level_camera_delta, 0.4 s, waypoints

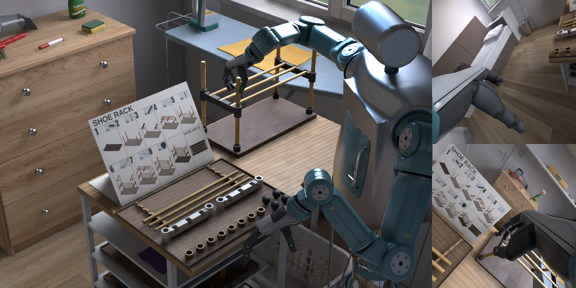R 69 1044 2069, 0 100 1, -75 -1 66, 27, tips 15 26 124, 24 68 126, 6 68 125. L 138 1127 1335, 0 100 0, 98 0 17, 96, tips 15 12 123, 21 -106 124, 4 -106 125. Base. Camera 1362, 0 52 85, 100 0 0

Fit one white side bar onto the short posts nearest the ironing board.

R499611403499506500499t500500500m500500500 L500500500500500500500 B500500500
